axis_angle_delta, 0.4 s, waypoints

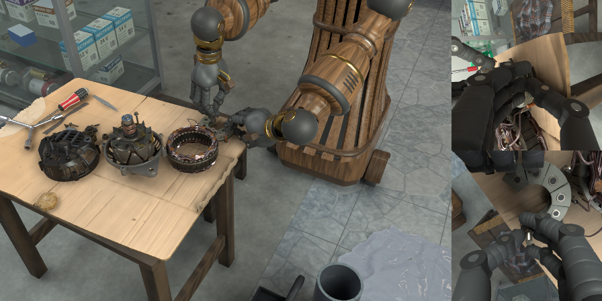R 491 -196 549, 0 0 -100, 93 -38 0, 8, tips 0 -11 144, 23 0 145, 0 15 147, -23 4 145. L 513 -111 526, -29 -79 -54, 20 50 -84, 0, tips 0 7 144, 23 -4 146, 0 -7 147, -23 -8 147. Camera 1271 288 1242, -64 -37 -68, -48 88 -2

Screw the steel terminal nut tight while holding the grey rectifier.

right position: 0.2 0.1 0.0; rotation: 0.00 -0.01 -1.00 46.1; gripper: 0.0; thumb: 0.0 0.5 -0.2; index: 0.0 0.0 0.0; middle: 0.0 -0.6 -0.2; ring: 0.0 0.0 0.0
left position: -0.1 0.0 -0.1; rotation: 0.66 0.75 -0.07 0.2; thumb: 0.0 -0.2 0.0; index: 0.0 0.0 0.0; middle: 0.0 0.4 -0.1; ring: 0.0 0.3 -0.1
